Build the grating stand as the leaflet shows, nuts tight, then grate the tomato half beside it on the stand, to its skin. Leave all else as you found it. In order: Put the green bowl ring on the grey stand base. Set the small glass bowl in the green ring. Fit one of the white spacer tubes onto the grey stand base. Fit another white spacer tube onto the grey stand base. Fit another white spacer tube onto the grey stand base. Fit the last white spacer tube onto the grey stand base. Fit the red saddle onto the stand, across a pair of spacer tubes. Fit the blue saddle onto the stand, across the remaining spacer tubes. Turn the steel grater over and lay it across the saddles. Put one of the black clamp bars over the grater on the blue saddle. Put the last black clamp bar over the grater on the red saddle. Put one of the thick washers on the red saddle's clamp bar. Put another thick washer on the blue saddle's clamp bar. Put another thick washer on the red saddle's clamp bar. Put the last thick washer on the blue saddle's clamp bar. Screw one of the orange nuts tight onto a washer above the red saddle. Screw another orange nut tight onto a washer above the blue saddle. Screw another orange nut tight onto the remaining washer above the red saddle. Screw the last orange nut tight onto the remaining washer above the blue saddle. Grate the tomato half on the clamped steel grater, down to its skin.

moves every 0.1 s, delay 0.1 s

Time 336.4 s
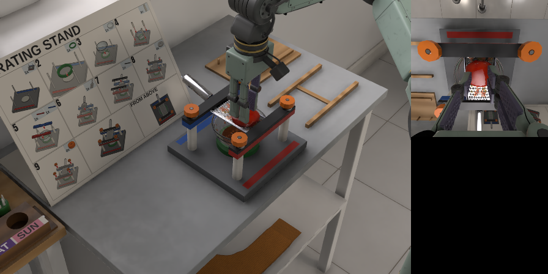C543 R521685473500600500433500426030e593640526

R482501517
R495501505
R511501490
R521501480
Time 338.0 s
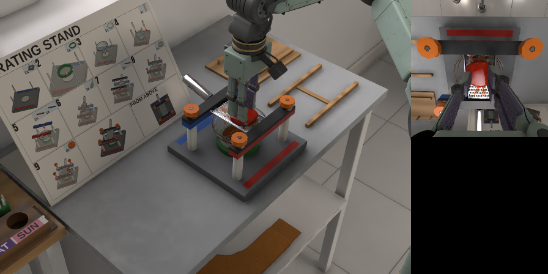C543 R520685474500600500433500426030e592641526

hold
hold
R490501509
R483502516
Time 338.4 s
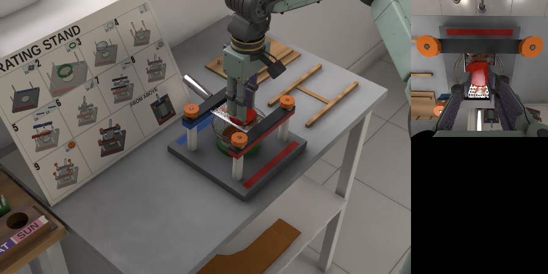C543 R520685474500600500433500426030e592641526

R486502513
R497501503
R511501489
R522501480
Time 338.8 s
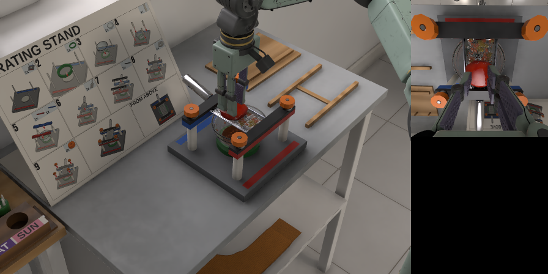C543 R517685477500600500433500426030e591641526

R518501483
R506501495
R489501510
R479501520
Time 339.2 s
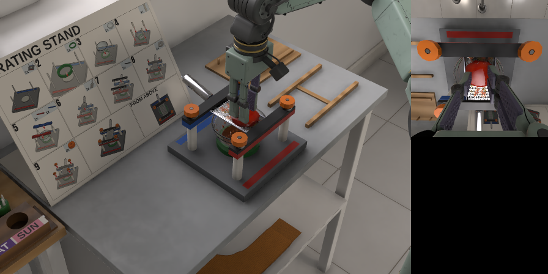C543 R520685474500600500433500426030e592641526

R483501516
R494502505
R511501490
R522501480
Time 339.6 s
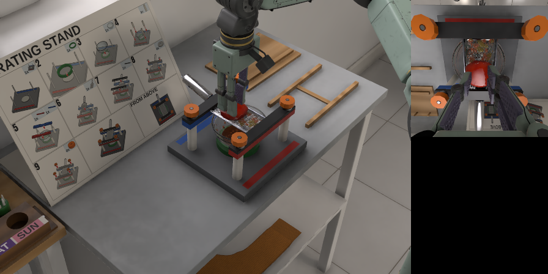C543 R517685477500600500433500426030e591642526

R518501483
R506501494
R489501510
R479501520
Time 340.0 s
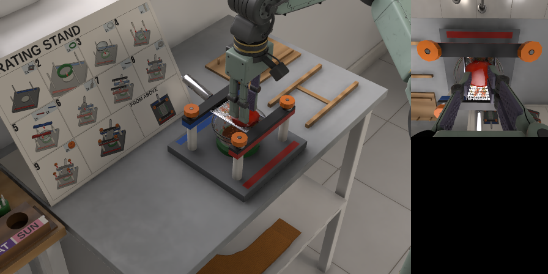C543 R520685474500600500433500426030e592641526

R483501516
R494501505
R511501490
R522501480e510493500
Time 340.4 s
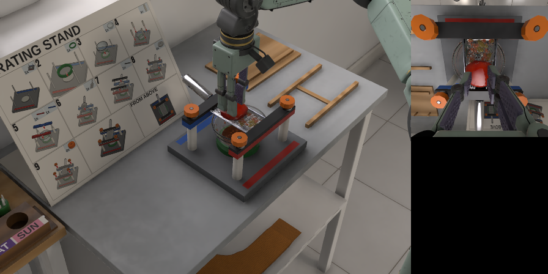C543 R517685477500600500433500426030e591642526

R519501483
R506501495
R489501510
R478501520
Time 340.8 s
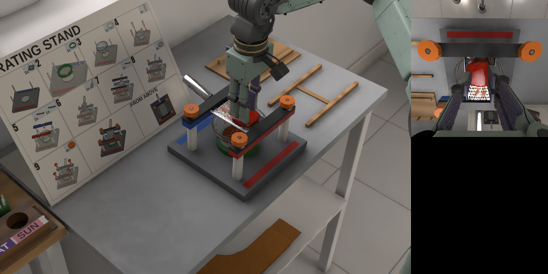C543 R520685474500600500433500426030e592640526

R482501516
R495501505
R512501490
R522501480
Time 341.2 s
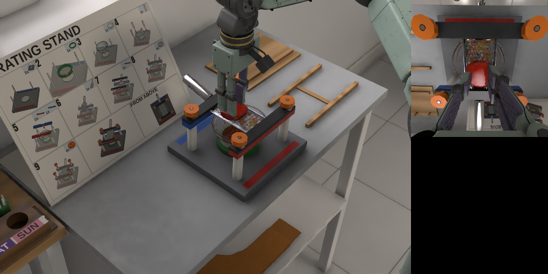C543 R517685477500600500433500426030e591641526

R518501483
R506501494
R489501510
R479501520
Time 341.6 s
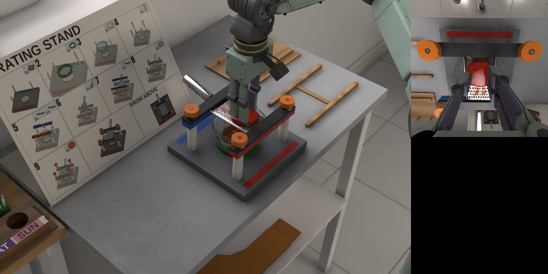C543 R520685474500600500433500426030e592641526

R483501516
R495501504
R511501489
R522501480
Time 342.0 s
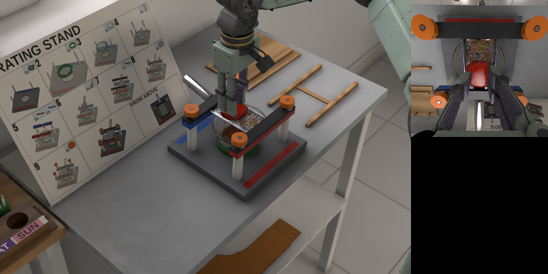C543 R517685477500600500433500426030e591641526

R518501484
R507501494
R489501510
R479501520
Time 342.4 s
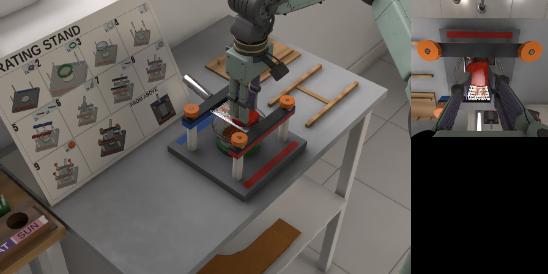C543 R520685474500600500433500426030e592641526

R483501516
R494501505
R511501490
R522501480
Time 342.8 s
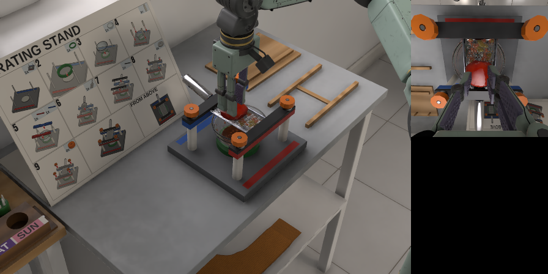C543 R516685478500600500433500426030e590642526

R518501484
R506501495
R489501510
R479501519
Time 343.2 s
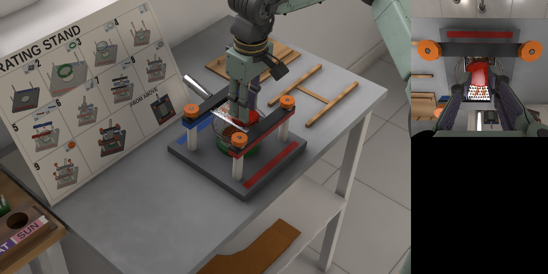C543 R521685473500600500433500426030e593641526

R483501516
R495501505
R511501490
R522501480
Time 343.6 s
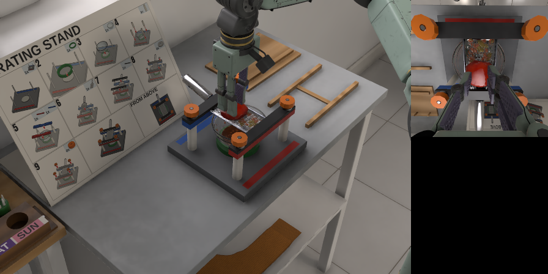C543 R516685478500600500433500426030e590642526

R518501484
R506501494
R489501510
R479501519
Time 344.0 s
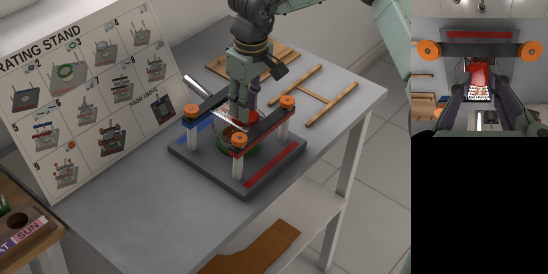C543 R520685475500600500433500426030e592641526

R483501516
R495501505
R511501490
R522501480
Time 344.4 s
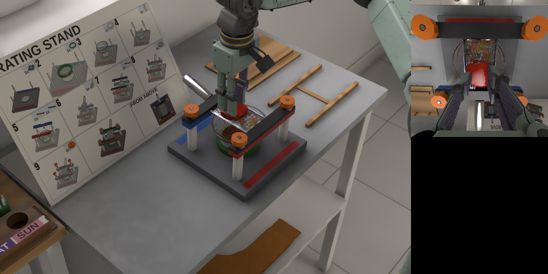C543 R517685477500600500433500426030e591642526

R518501483
R506501494
R489501510
R479501520
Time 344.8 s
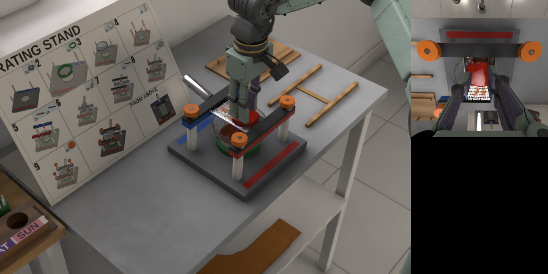C543 R521685473500600500433500426030e592641526

R482501517
R495501505
R511501490
R522501480e510493500
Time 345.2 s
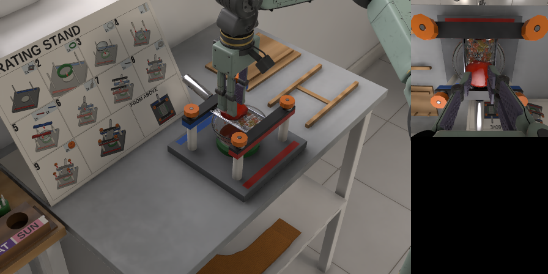C543 R517685477500600500433500426030e591642526

R518501484
R506501494
R489501510
R479501520
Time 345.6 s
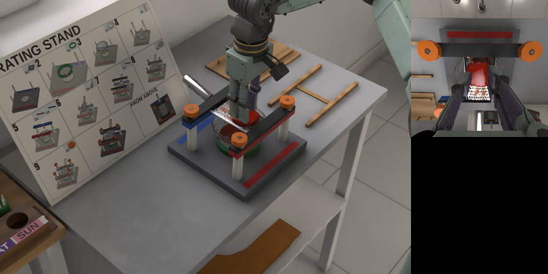C543 R520685474500600500433500426030e592641526

R483501516
R494501505
R511501490
R522501480
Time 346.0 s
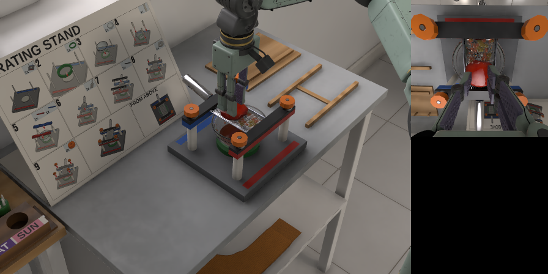C543 R517685477500600500433500426030e591641526

R516501486
R503501497
R497501503
hold
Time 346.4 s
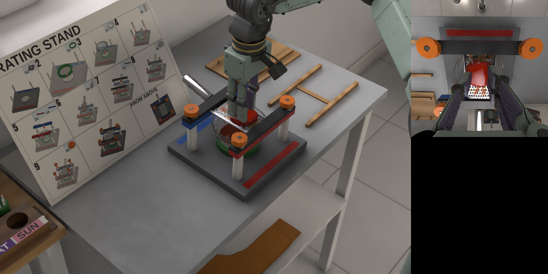C543 R520685474500600500433500426030e592641526

hold
R500501500
R498501501
R490501508
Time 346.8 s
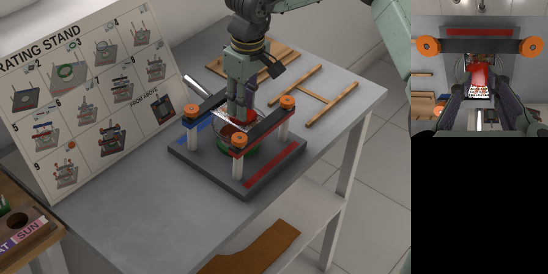C543 R520685474500600500433500426030e592641526

R484501515
R487501512
R497501503
R511501490
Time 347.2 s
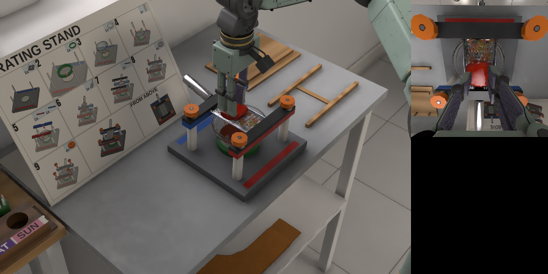C543 R515685478500600500433500426030e590641526

R522501480
R518501484
R507501494
R489501510
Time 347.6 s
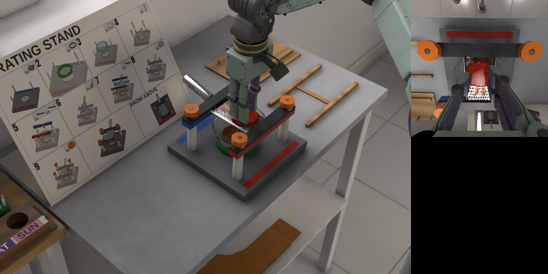C543 R521685473500600500433500426030e593641526

R478501520
R482501517
R495501504
R512501489
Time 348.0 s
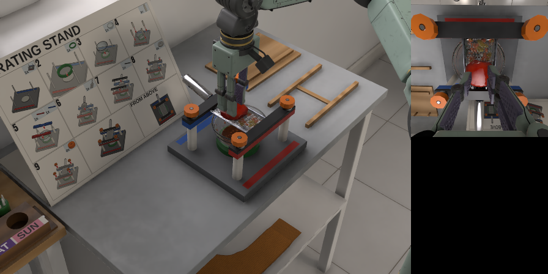C543 R515685478500600500433500426030e590642526

R522501480
R519501484
R506501494
R489501510
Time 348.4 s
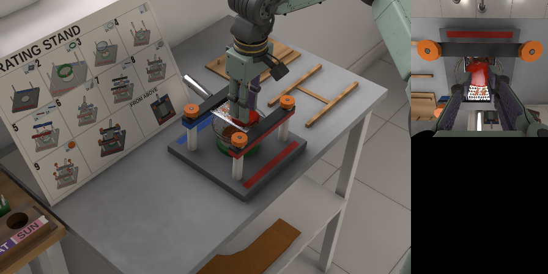C543 R521685473500600500433500426030e593641526

R479501520
R483501516
R494501505
R511501490
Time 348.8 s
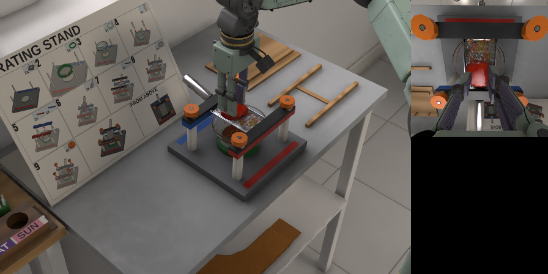C543 R515685478500600500433500426030e590642526

R522501480
R519501483
R506501495
R489501510
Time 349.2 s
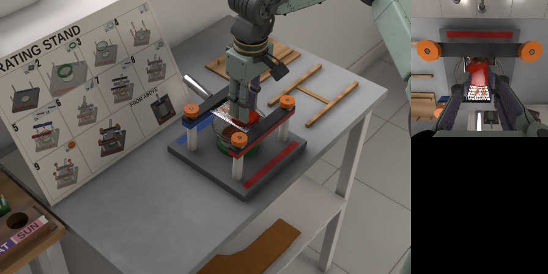C543 R521685473500600500433500426030e593641526

R478501520
R482501516
R495501504
R512501489
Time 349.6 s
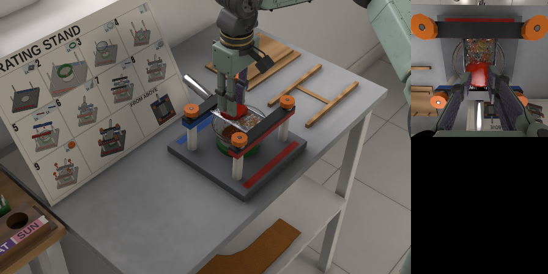C543 R515685478500600500433500426030e590642526

R522501480
R518501484
R506501495
R489501510
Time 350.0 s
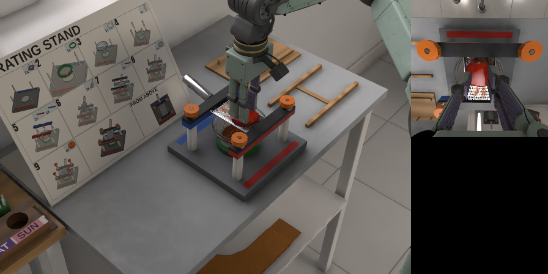C543 R521685473500600500433500426030e592641526

R479501520
R483501516
R494501505
R511501490
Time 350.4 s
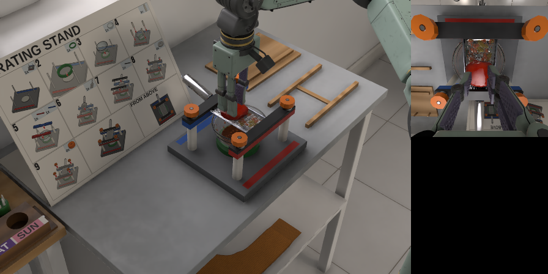C543 R515685478500600500433500426030e590642526

R522501480
R519501483
R506501494
R489501510
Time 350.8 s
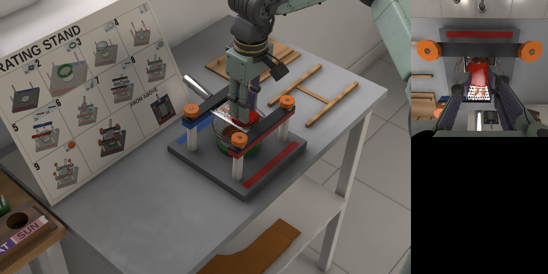C543 R521685473499600500433500426030e592641526

R479501520e493500498
R482501516
R494501505
R511501490
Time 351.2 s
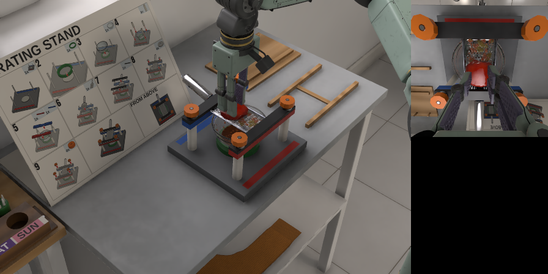C543 R515685478500600500433500426030e590641526

R522501480
R519501483
R506501495
R489501510
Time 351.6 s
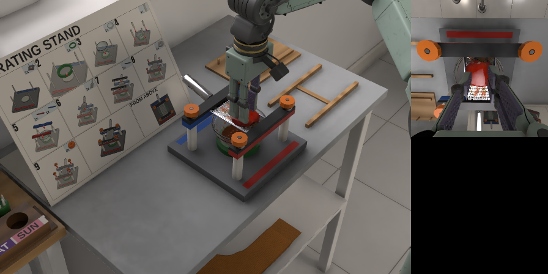C543 R521685473500600500433500426030e593641526

R479501520
R483501516
R495501505
R511501489
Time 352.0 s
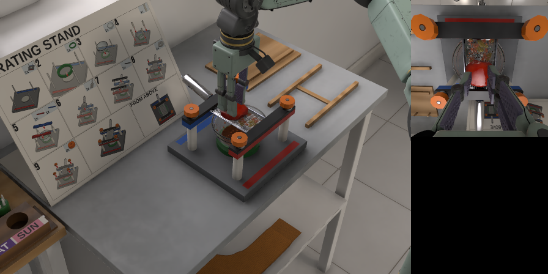C543 R515685478500600500433500426030e590642526

R522501480
R519501483
R506501495
R489501510
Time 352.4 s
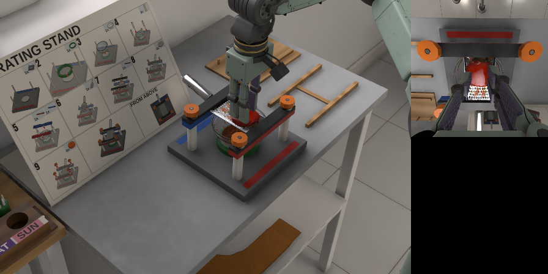C543 R521685473500600500433500426030e593641526

R478501520
R482501516
R495501505
R512501490
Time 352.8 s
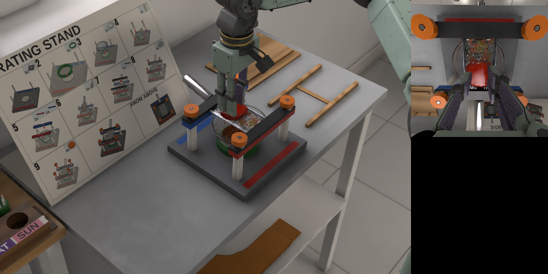C543 R515685478500600500433500426030e590642526

R522501480
R518501484
R506501494
R489501510
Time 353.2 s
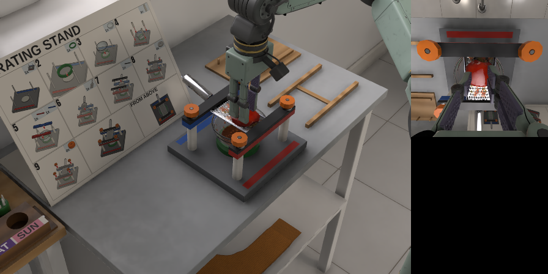C543 R521685473500600500433500426030e593641526

R478501520
R482501517
R495501504
R512501489
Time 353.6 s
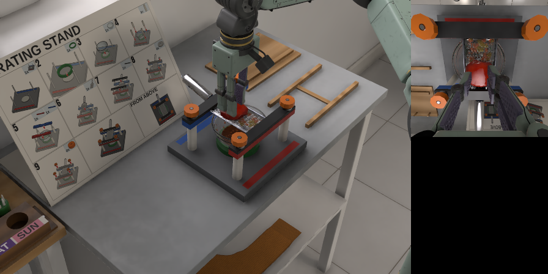C543 R515685478500600500433500426030e590642526

R521501480
hold
R502501498
R497501503
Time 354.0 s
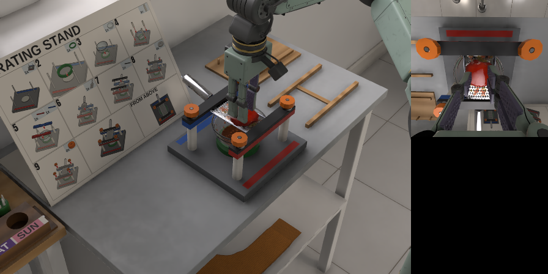C543 R521685473500600500433500426030e592641526

hold
hold
hold
R491501509
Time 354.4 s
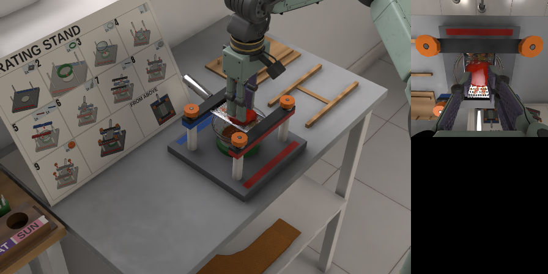C543 R520685474500600500433500426030e592641526

R483501516
R486501512
R496501503
R512501489
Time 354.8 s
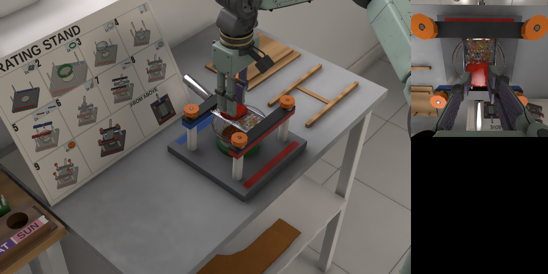C543 R515685478500600500433500426030e590642526

R522501480
R518501484
R506501495
R489501510
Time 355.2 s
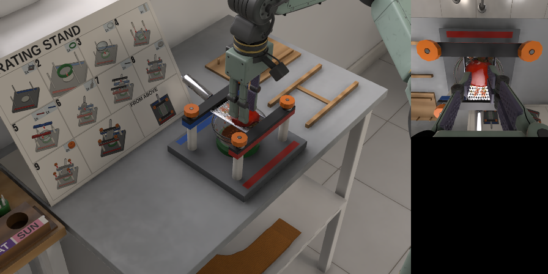C543 R521685473499600500433500426030e592641526

R479501520
R482501516
R495501504
R511501490
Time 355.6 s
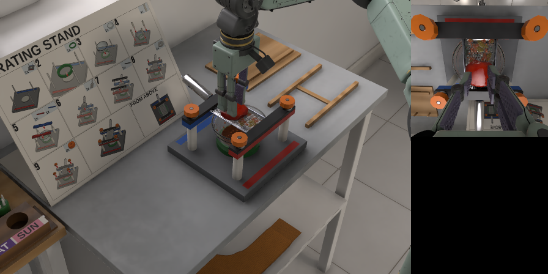C543 R515685478500600500433500426030e590642526

R522501480
R518501484
R506501495
R489501510
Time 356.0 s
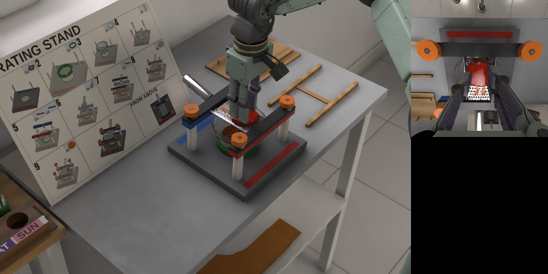C543 R521685473499600500433500426030e592642526

R479501519e492499498
R483501516
R495501505
R511501490
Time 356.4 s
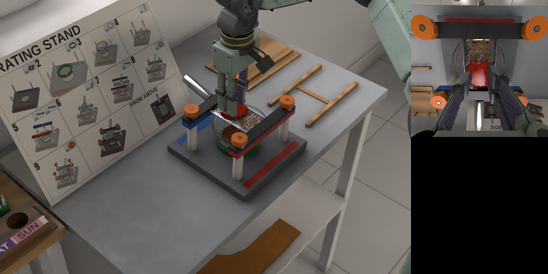C543 R516685478500600500433500426030e590641526

R522501480
R518501484
R506501494
R489501510
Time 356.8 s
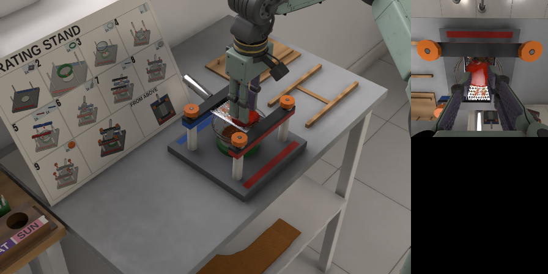C543 R521685473500600500433500426030e593641526

R479501519
R483501516
R495501505
R511501490
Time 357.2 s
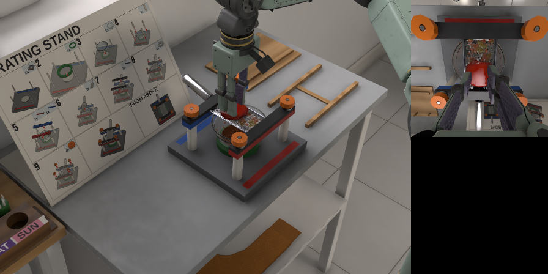C543 R515685478500600500433500426030e590642526

R522501480
R518501484
R506501494
R489501510
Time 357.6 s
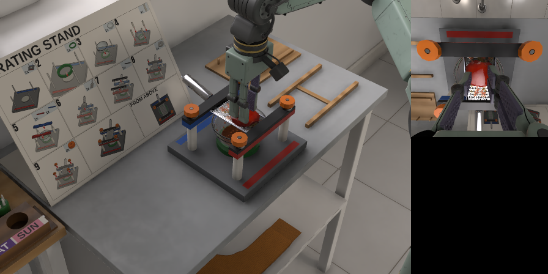C543 R521685473500600500433500426030e593641526

R479501520
R483501516
R495501504
R511501490
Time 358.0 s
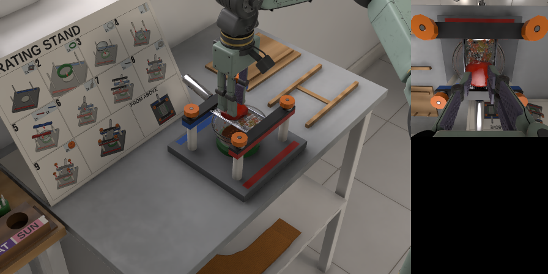C543 R515685478500600500433500426030e590642526

R521501481
hold
R503501498
R497501502
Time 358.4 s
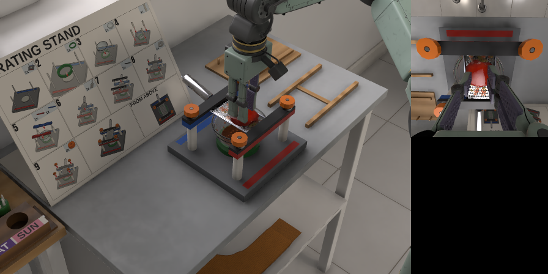C543 R520685474500600500433500426030e592641526

hold
R500501500
hold
R500500500
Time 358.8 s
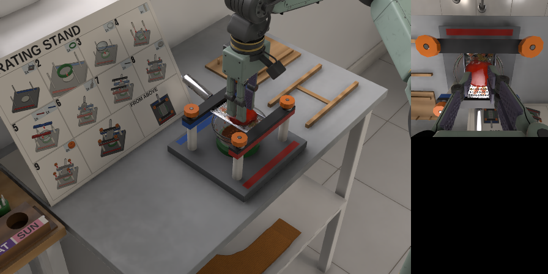C543 R520685474500600500433500426030e592641526

R500495500
R500489500500500500505
R502480498
R504471496500500500524
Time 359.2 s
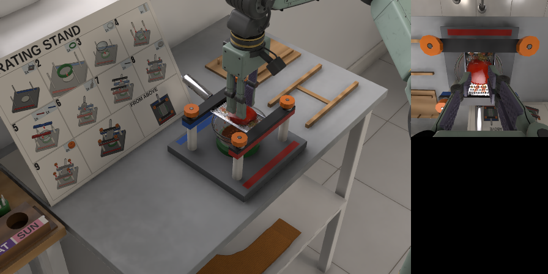C543 R520681474500600500433500426035e592639526

R508464492
R512460489500500500534
R513462488
R512464489500500499527
